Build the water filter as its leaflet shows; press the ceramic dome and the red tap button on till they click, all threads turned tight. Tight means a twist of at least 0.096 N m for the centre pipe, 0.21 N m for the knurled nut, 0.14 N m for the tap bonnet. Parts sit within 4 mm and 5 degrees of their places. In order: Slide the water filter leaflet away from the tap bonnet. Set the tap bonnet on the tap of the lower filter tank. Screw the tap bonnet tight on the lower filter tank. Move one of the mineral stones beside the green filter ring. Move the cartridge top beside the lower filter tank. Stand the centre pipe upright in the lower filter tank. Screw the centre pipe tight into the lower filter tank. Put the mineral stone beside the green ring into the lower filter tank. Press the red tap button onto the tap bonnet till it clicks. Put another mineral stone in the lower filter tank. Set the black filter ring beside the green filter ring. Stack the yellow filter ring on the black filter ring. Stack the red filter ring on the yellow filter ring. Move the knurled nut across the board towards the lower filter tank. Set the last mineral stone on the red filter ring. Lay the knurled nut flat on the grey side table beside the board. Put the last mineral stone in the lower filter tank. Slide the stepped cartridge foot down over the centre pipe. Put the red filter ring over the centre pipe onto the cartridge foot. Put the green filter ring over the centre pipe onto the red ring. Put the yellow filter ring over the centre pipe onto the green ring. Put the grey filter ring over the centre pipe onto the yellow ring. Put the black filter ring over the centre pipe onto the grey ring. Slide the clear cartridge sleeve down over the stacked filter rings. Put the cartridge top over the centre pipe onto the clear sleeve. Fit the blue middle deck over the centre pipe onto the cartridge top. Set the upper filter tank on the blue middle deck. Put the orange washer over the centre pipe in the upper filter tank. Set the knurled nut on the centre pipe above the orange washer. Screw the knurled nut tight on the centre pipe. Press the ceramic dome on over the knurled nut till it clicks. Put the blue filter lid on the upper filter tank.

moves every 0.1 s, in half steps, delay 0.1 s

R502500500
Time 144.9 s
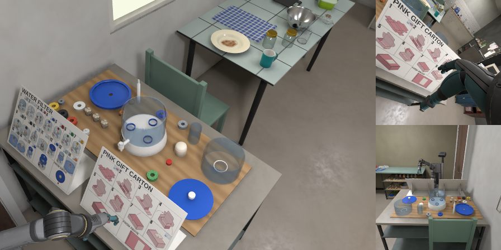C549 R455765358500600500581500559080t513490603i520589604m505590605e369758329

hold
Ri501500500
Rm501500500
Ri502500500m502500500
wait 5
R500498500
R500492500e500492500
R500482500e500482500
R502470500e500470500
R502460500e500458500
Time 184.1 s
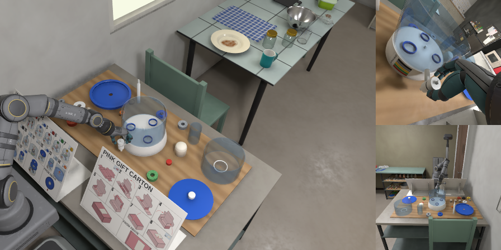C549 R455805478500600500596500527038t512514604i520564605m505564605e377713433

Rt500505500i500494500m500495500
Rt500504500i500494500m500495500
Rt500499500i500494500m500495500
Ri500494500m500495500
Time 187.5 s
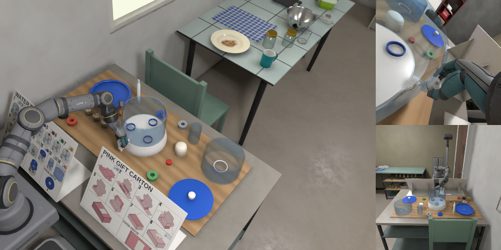C549 R455805478500600501566500425035t511514605i521562605m505562605e382740443

R500498498500380498500
R500500498500378498500
R502500498500380498500
R500500498500394500500
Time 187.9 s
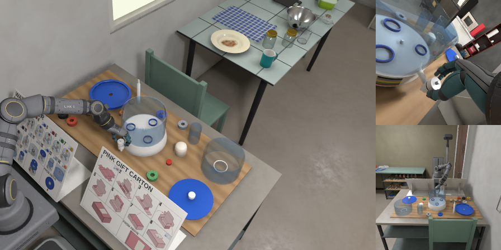C549 R455805478499600501598501479038t512514605i520565606m505564605e371727440

R500498500500412500500
R500496500500442498500
hold
R502498502
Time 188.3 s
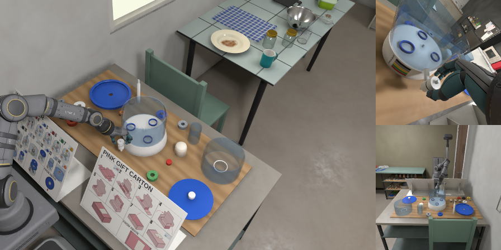C549 R454805478499600500598501521038t512514605i520565606m505564605e376714434

hold
R502500500
hold
Rt500504500i500497500m500497500
Rt500506500i500494500m500495500
Rt500506500m500495500
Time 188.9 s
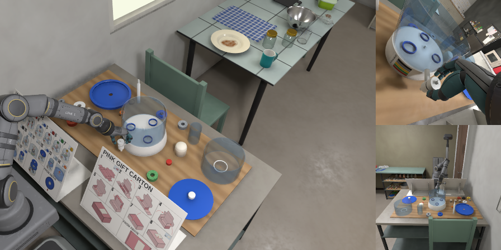C549 R455805478500600500596500526037t512514605i520564606m505564605e377713433

Rt500505500i500494500m500495500
Rt501500500i500494500m500495500
Rt500499500i500494500m500495500
Rt500502500i500498500m500499500
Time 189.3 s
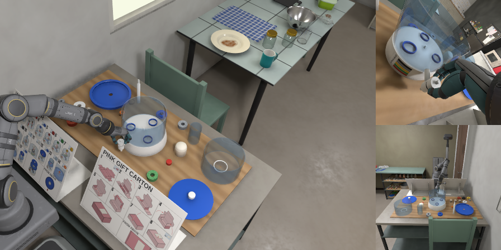C549 R454805478500600500596500526026t512519605i520557606m505558605e377713433

Rt501509499i499497499m500498499
Rt501516497i499495498m500496498
Rt501518495i499492497m500493497
R502500500500502500500
R502498500500522500500t501518495i499490497m500492497
R502498500500548500500
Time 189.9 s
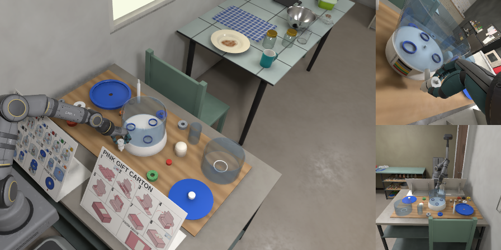C549 R454805478500600500596500526022t513521605i521556605m505556605e377713433

R502498498500578500500i498491498
R502498498500600500500
R502498498500614500500
R502498498500620498500
